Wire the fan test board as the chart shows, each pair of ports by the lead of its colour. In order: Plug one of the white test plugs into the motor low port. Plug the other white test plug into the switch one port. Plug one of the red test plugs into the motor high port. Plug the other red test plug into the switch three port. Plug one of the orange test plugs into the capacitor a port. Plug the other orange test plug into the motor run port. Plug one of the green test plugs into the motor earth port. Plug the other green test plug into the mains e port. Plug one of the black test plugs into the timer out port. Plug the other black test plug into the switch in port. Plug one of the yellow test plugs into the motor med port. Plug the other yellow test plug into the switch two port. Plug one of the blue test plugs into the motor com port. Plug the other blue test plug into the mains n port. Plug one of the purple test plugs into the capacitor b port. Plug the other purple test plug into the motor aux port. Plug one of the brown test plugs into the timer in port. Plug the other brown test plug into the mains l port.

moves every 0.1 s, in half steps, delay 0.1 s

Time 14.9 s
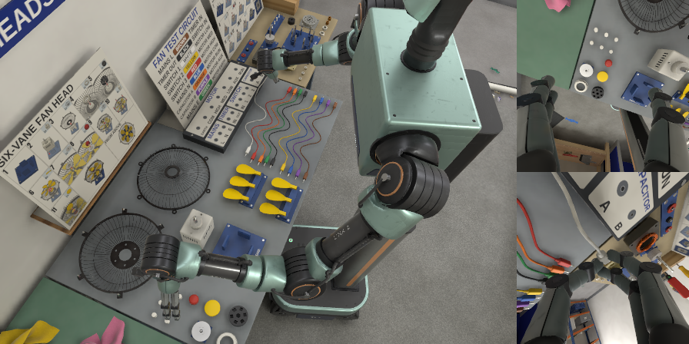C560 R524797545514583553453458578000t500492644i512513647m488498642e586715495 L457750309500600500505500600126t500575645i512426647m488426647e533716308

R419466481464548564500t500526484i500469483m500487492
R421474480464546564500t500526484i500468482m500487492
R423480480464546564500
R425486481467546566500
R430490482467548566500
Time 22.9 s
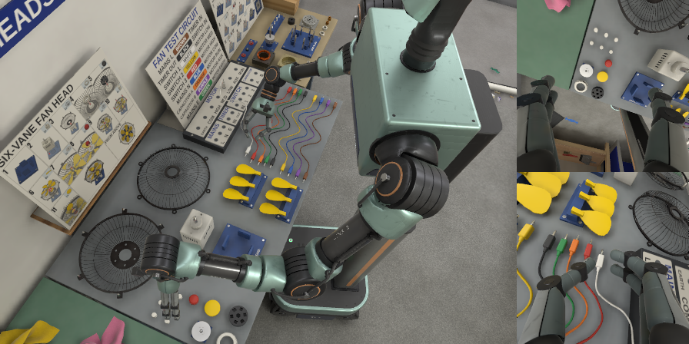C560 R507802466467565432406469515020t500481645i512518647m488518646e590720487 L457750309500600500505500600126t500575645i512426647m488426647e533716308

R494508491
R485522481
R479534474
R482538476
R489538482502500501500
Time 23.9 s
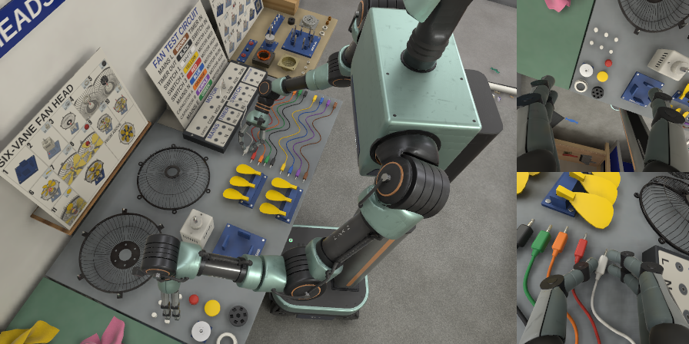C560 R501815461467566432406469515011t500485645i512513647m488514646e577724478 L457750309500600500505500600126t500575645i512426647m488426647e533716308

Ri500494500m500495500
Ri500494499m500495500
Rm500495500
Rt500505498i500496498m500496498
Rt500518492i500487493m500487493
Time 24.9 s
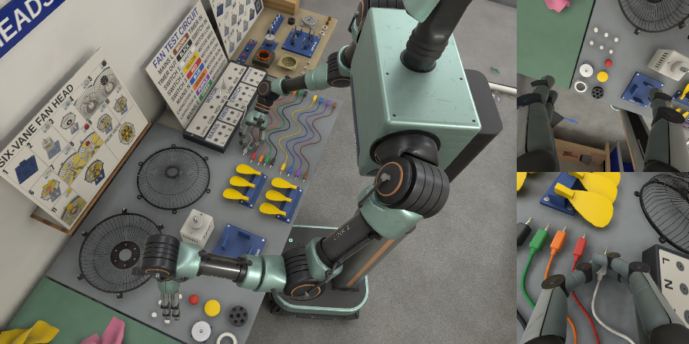C560 R501815461467566432406469515000t500490642i512494641m488510647e576724478 L457750309500600500505500600126t500575645i512426647m488426647e533716308

R501468504
R501442512504496501500
R500420527512490505500
R496408542528478514500
R493408557550462521500
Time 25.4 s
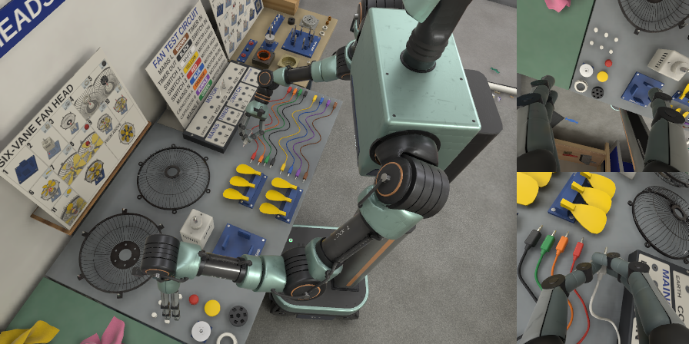C560 R501800467469571437407464504000t500490642i512494641m488510647e587720486 L457750309500600500505500600126t500575645i512426647m488426647e533716308

R492418570564450528500
R492428576571444530500
R492442578571444530500m500469482
R493450582571444530500
R496462583571444530500
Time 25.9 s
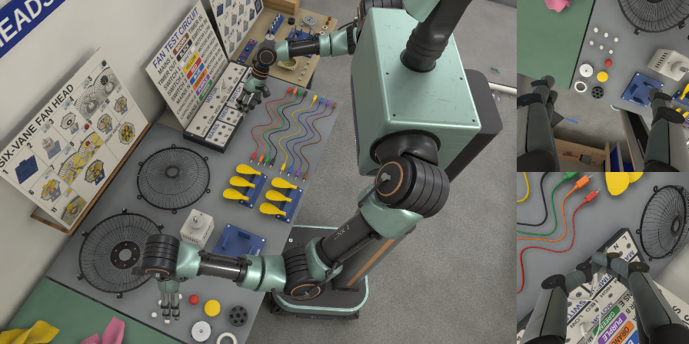C560 R499783488470592475431461439000t500490642i512494641m488510647e593708501 L457750309500600500505500600126t500575645i512426647m488426647e533716308

R495472581573444530500
R496482577574444531500
R497492571571446530500
R499510570569448529500
R498532575564452528500
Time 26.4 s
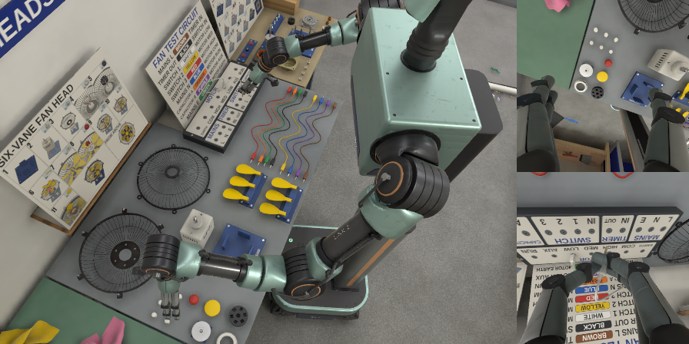C560 R497779507451587511474498403000t500490642i512494641m488510647e599701506 L457750309500600500505500600126t500575645i512426647m488426647e533716308

R500558566546466522500
R501584547523484511500
R500586525t500522488m500468481
R499568506
R502542500
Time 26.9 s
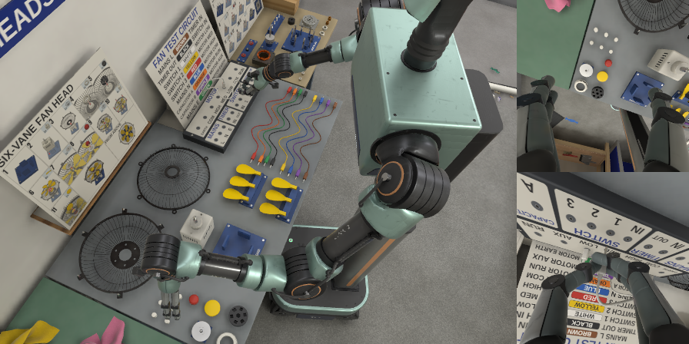C560 R496796520438576522493522403000t500490642i512494641m488510647e600711496 L457750309500600500505500600126t500575645i512426647m488426647e533716308

R503518497
hold
hold
hold
hold
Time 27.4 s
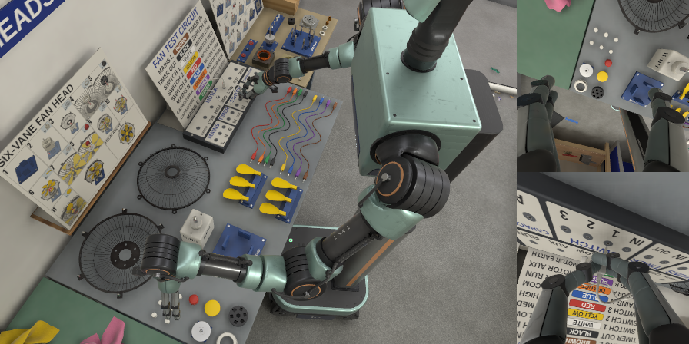C560 R496800519438576522493522403000t500490643i512493641m488510647e598714492 L457750309500600500505500600126t500575645i512426647m488426647e533716308

R502504500503500503500
R501508498505500505500
R501510496505500503500
R499508496m500468480
R502510500
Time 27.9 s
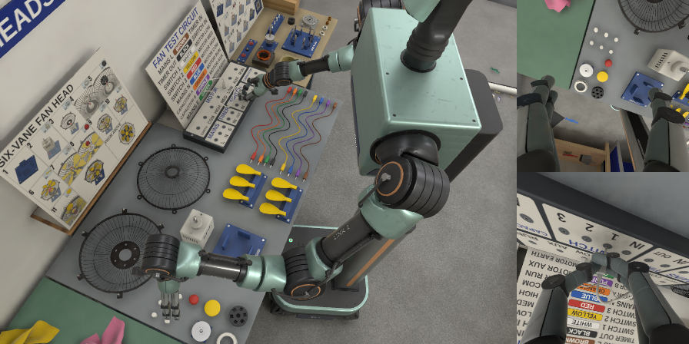C560 R496802519437574524493525403000t500490643i512493641m488510647e598716490 L457750309500600500505500600126t500575645i512426647m488426647e533716308

R504512499
R504514499
R504516501
hold
hold
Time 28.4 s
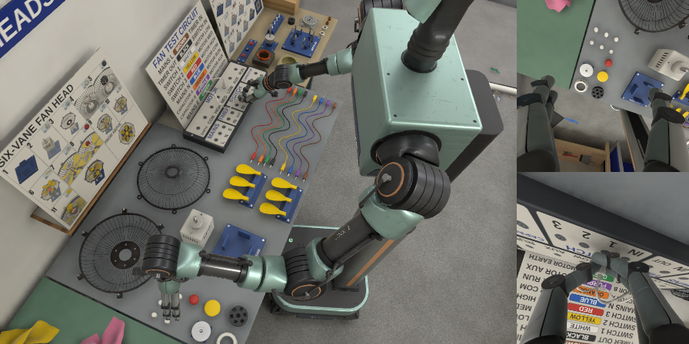C560 R496805519436573524493525403000t500490643i512493641m488510647e597717488 L457750309500600500505500600126t500575645i512426647m488426647e533716308

hold
hold
R504508501t500522489m500468479
R504512501
R505514503
R505516503
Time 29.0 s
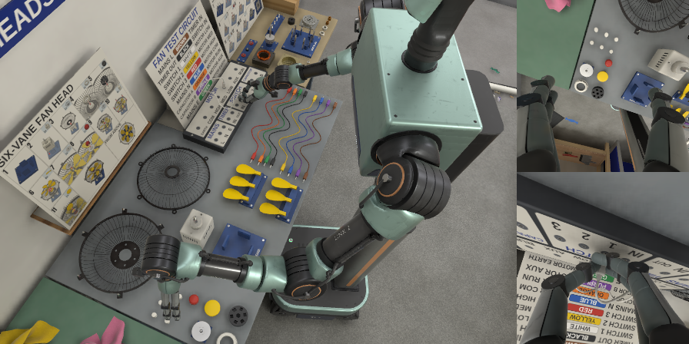C560 R496805519436573524493525403000t500489643i512493641m488509646e596717488 L457750309500600500505500600126t500575645i512426647m488426647e533716308

R505518503
R507522502
R505522503
R507520502
Rt500527484m500474487
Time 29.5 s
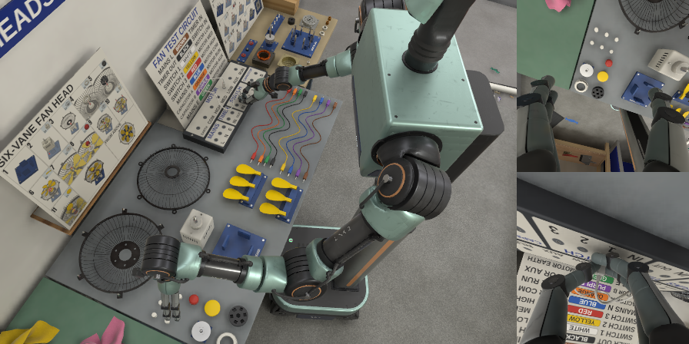C560 R496807519436573524493525404000t500489643i512493641m488509646e595718487 L457750309500600500505500600126t500575645i512426647m488426647e532716308

hold
hold
R507510504t500514493i500494496m500486494
R507502504t500499500i500499500m500499500
R507500504t500498500i500501500m500500499
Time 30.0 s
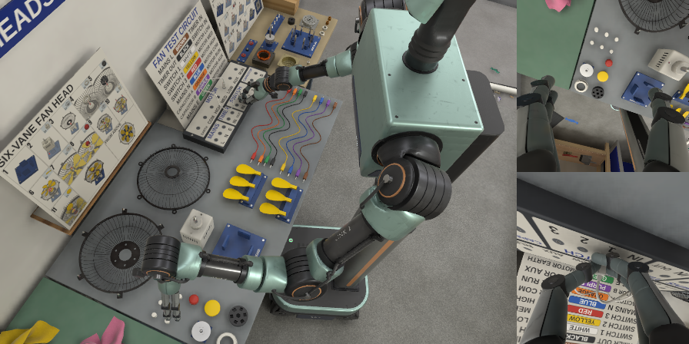C560 R496807519436573524493525403000t500488643i512494641m488510647e596718487 L457750309500600500505500600126t500575645i512426647m488426647e532716308

R509496502t500499500m500499499
R518482498t500499500i500501499m500500499
R529466493t500498500i500503500m500501499
R539442484t500495501i500517503m500504499
R541422474498502499500t500496502i500519505m500505500
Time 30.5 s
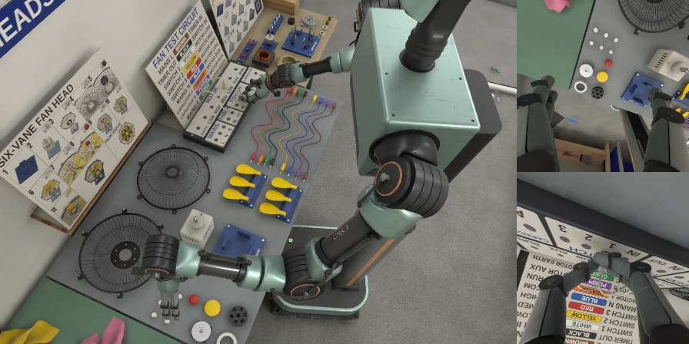C560 R499802518437574524492525403001t500486643i512496641m488513646e600715490 L457750309500600500505500600126t500575645i512426647m488426647e533716308

R539410458480514493500t500497502i500517505
R534412444462528487500i500510503
R525432434445540478500t500499500i500506501
R518452432436548474500t500499500
R514472431434550473500
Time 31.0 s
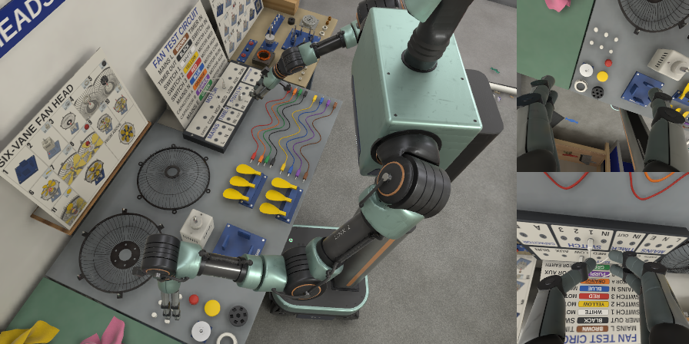C560 R508783505450586513472498404018t500482645i512516646m488517646e608697506 L457750309500600500505500600126t500575645i512426647m488426647e533716308

R511480425431550471500
R511492419429550472500
R510502413429552472500
R508516414432550473500
R506524414432550473500
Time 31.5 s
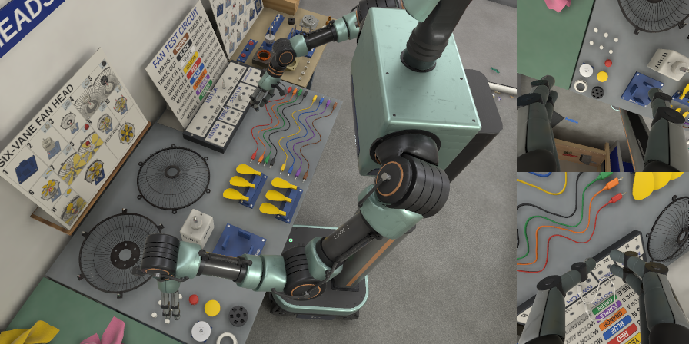C560 R511781484470592476429461441019t500481645i512518646m488517646e602696509 L457750309500600500505500600126t500575645i512426647m488426647e533716308

R505536419430550474500
R504544425434548475500
R507556435439546476500
R505564445447540478500
R506566464464528486500
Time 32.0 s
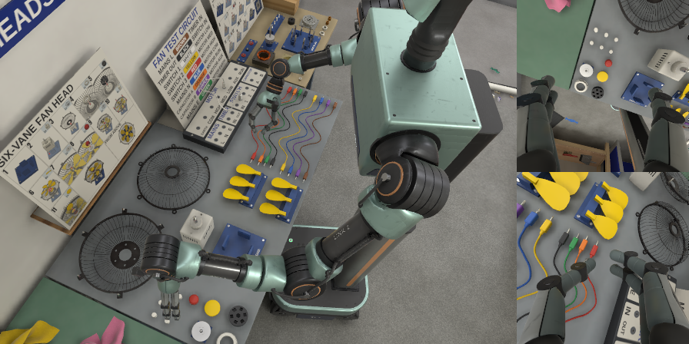C560 R512793464470573438407463502019t500481645i512518646m488517646e601712494 L457750309500600500505500600126t500575645i512426647m488426647e533716308

R504554481482514494500
R502532493493504498500
hold
hold
hold
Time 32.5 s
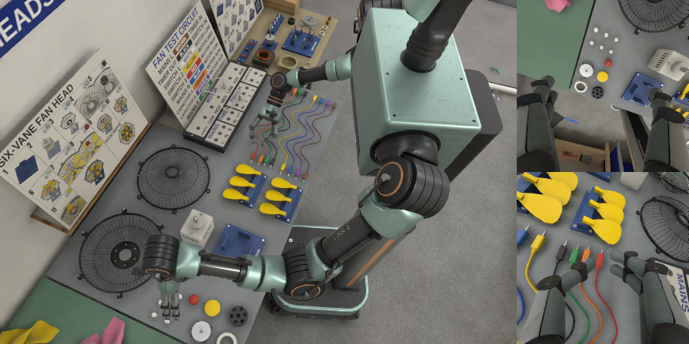C560 R512802460467565432406469516019t500481645i512518646m488517646e596720484 L457750309500600500505500600126t500575645i512426647m488426647e533716308

R495510489
R487522479
R481532474
R482536476
R489538482
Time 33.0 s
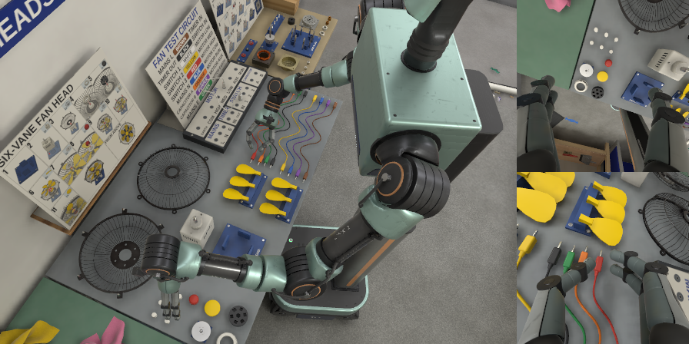C560 R509807456467566432406469515019t500481645i512518646m488517646e592722480 L457750309500600500505500600126t500575645i512426647m488426647e533716308

R496538491t500503500i500497500m500497500
R498528500t500504500i500496500m500496500
R497518503
R497508503t500504500i500496500m500496500
Rt500504500i500496500m500496500
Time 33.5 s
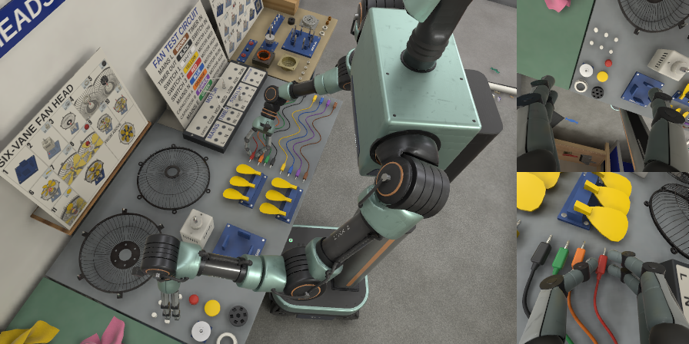C560 R507815454467565432406469515012t500485645i512514646m488514646e585725475 L457750309500600500505500600126t500575645i512426647m488426647e533716308

Rt500504500i500496500m500496500
Rt500499500i500496500m500501500
Ri500496500m500501500
Ri500496500
Ri500496500
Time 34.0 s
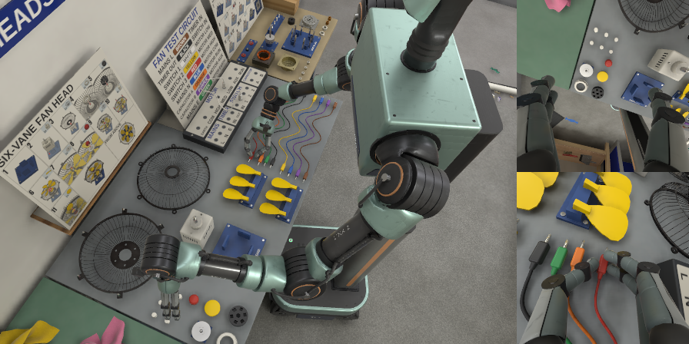C560 R507815454467566432406469515008t500486645i512508646m488513647e585725475 L457750309500600500505500600126t500575645i512426647m488426647e533716308

Rt500501500i500501500m500499500
Rt500513495i500492496m500489496
Rt500504500i500498500m500495500
Rt500503499i500498500m500496499
Rt500513493i500492496m500485493
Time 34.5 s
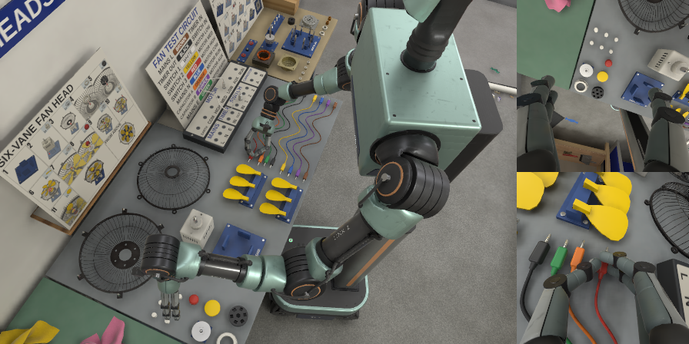C560 R507815454467566432406469515002t500488645i512504645m488512647e585725475 L457750309500600500505500600126t500575645i512426647m488426647e533716308

Rt500526484i500482489m500476487
Rt500528482i500480488m500474485
Rm500472485
R502496500t500525485i500486492
R500480502m500471484
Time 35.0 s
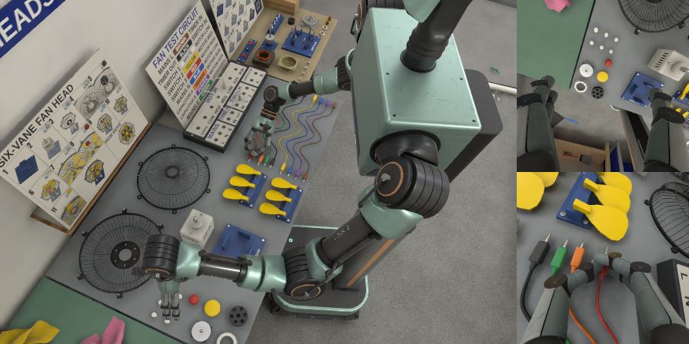C560 R507815454467566432406469515000t500492643i512496641m488513647e585725475 L457750309500600500505500600126t500575645i512426647m488426647e533716308

R499462504502498500500
R493438512504496501500
R483418523511492503500
R470406538531478511500
R458404549549466517500
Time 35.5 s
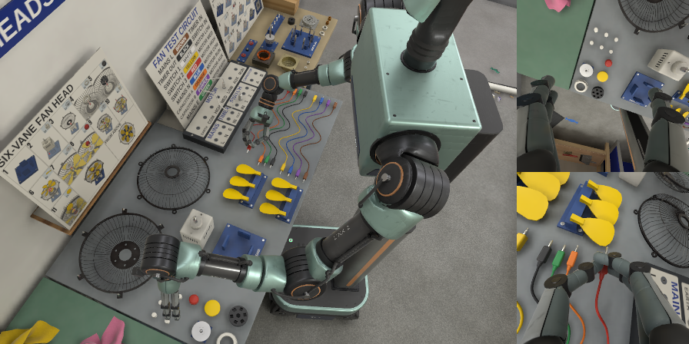C560 R504801458469570435406467509000t500492643i512496641m488512647e590723481 L457750309500600500505500600126t500575645i512426647m488426647e533716308

R449408560563456522500
R447422562567454521500
R442432566569454522500
R442442568569454522500
R445454569567454523500
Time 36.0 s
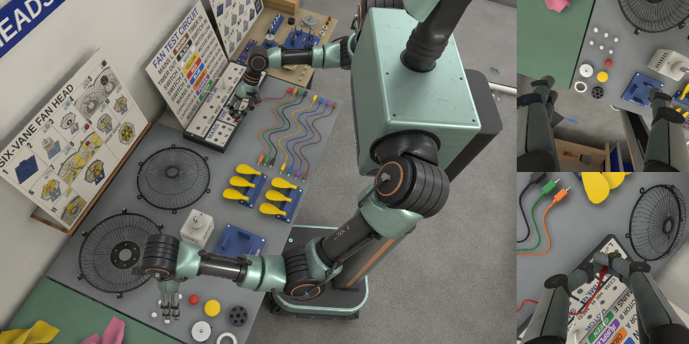C560 R490781475473592472421462451000t500492643i512496641m488512647e587718490 L457750309500600500505500600126t500575645i512426647m488426647e533716308

R446464567567454523500t500524486m500470483
R448476566569454522500
R451488561571454522500
R456502556569454522500
R458518556567456521500
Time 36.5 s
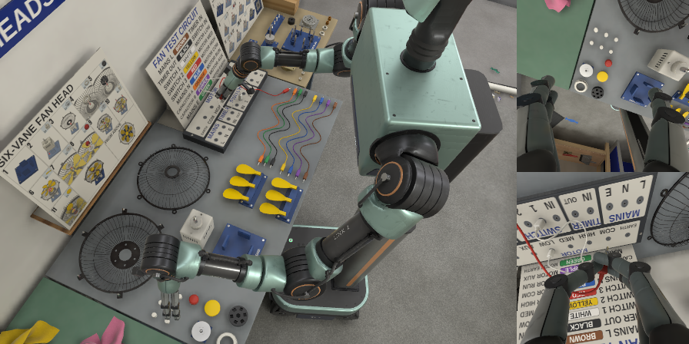C560 R476774494457589516456495410000t500492643i512496641m488512647e581721485 L457750309500600500505500600126t500575645i512426647m488426647e533716308

R460552555551466516500
R461582553536476512500
R474596537518488506500
R488596517
R499574504500500502500
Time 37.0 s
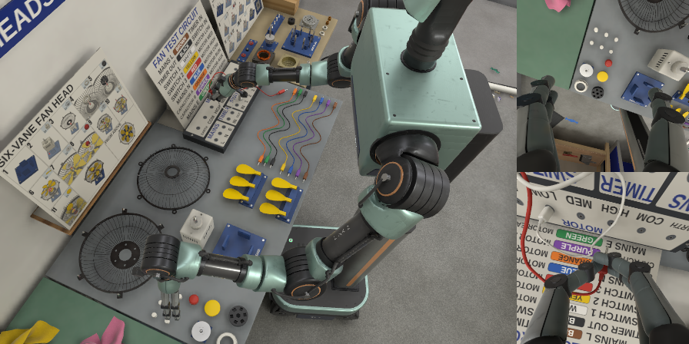C560 R466790507443576532477523406000t500492643i512496641m488512647e577725477 L457750309500600500505500600126t500575645i512426647m488426647e533716308

R504552499
R503526497t500527483m500473486
hold
hold
hold
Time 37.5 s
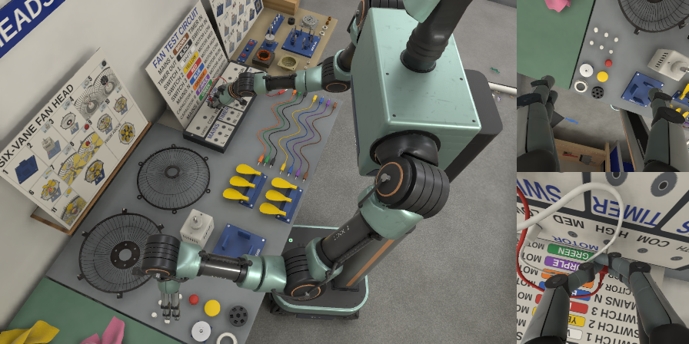C560 R466800507443575533476523406000t500493643i512496642m488513647e572726474 L457750309500600500505500600126t500575645i512426647m488426647e533716308

R504504501500500502500
R506510501503500503500
R506512501
R504508499
R502508500
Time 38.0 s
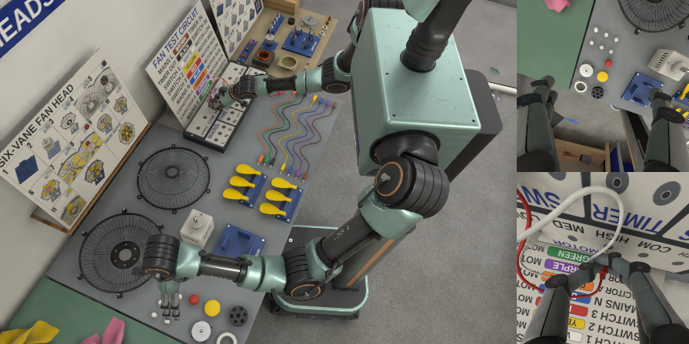C560 R467802507442574533476524406000t500493643i512496642m488513647e572726473 L457750309500600500505500600126t500575645i512426647m488426647e533716308

R502512500
R502514501
R507518502
hold
R504508501
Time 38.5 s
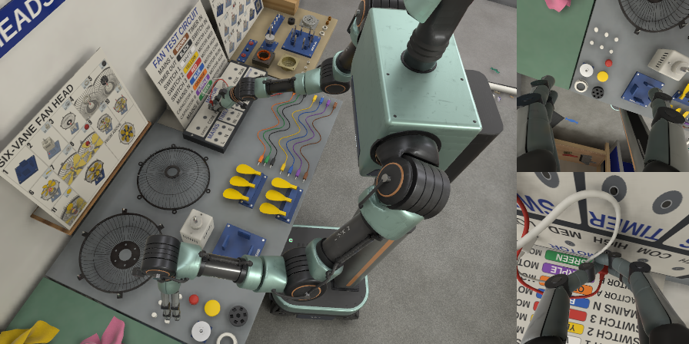C560 R466805507441574533476523406000t500493643i512496642m488513647e571726472 L457750309500600500505500600126t500575645i512426647m488426647e533716308

hold
hold
hold
hold
R505510503
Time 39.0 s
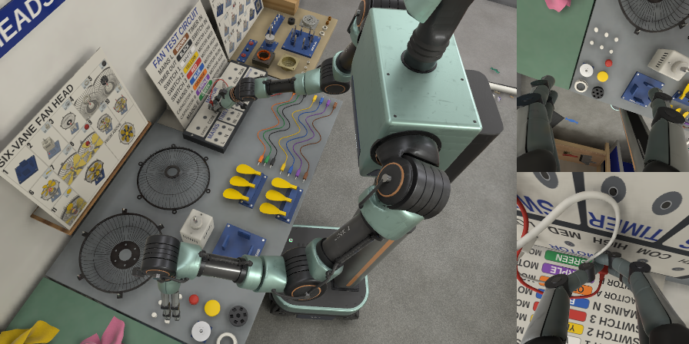C560 R466805507441574533476524406000t500493643i512496642m488513647e570726472 L457750309500600500505500600126t500575645i512426647m488426647e533716308

R507514504
R507516504
R509520504
R507522504
R509524504
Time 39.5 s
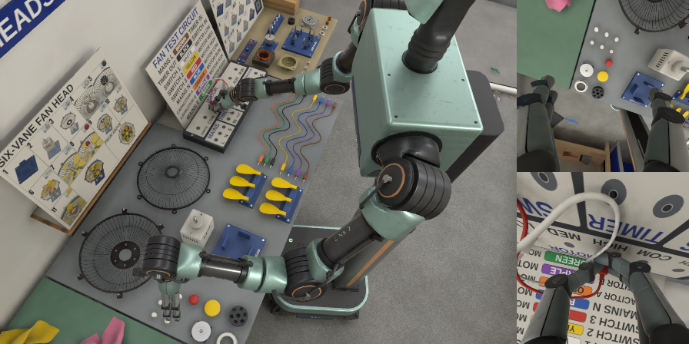C560 R467805507441573533476523406000t500493643i512496642m488513647e570726472 L457750309500600500505500600126t500575645i512426647m488426647e533716308

R507522504
R509522504
R509522504
hold
hold
